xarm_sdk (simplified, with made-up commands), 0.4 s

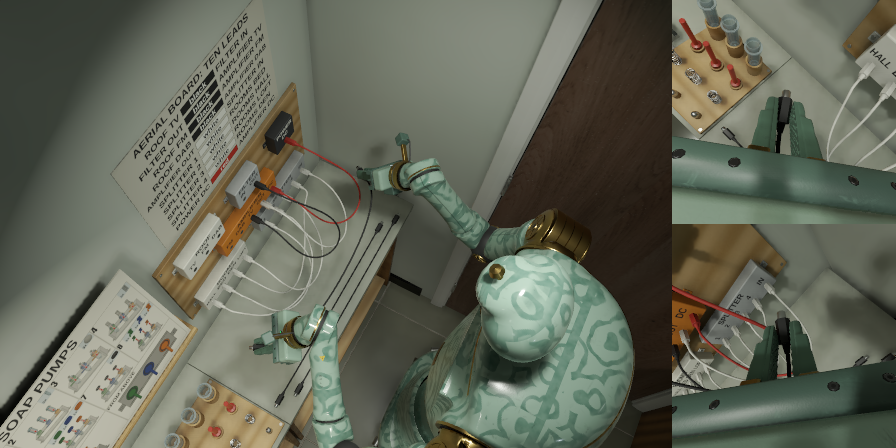R 503 -302 308, 75 -7 -66, -43 -81 -40, 14. L 518 184 232, 59 39 -71, 55 -83 1, 14. Base. Camera 191 357 1593, 22 -36 -91, -87 -49 -2
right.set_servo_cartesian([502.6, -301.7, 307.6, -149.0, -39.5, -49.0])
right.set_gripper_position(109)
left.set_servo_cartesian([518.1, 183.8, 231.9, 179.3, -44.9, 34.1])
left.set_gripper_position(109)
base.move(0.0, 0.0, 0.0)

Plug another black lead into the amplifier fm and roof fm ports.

right.set_servo_cartesian([535.5, -258.1, 386.2, -146.4, -39.7, -40.7])
right.set_gripper_position(0)
left.set_servo_cartesian([535.0, 180.6, 286.5, 174.7, -44.1, 26.0])
left.set_gripper_position(3)
base.move(0.2, 0.0, 0.0)
